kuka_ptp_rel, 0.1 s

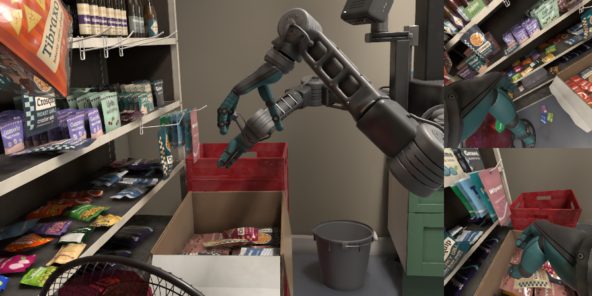R joints 103 45 -109 108 -131 94 -10, 623 -264 759, 67 7 -74, 0 -100 -10, 51, tips 15 14 124, 21 79 126, 4 80 126, -13 78 122. L joints 90 64 -48 109 78 -102 37, 500 332 981, 0 0 -100, -100 0 0, 96, tips 15 12 123, 21 -106 124, 4 -106 125, -13 -107 122. Torso joints 133. Base. Camera 475 1376 1159, 8 -97 -21, -100 -8 -5

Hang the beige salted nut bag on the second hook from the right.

R: PTP_REL {A1 -0.40, A2 0.70, A3 -0.31, A4 -1.23, A5 1.98, A6 -0.04, A7 -3.06}
R: GRIP(44.7)
R: SET_index({index_x 0.0, index_y -1.0, index_z -0.5})
R: SET_middle({middle_x 0.0, middle_y -1.0, middle_z 0.1})
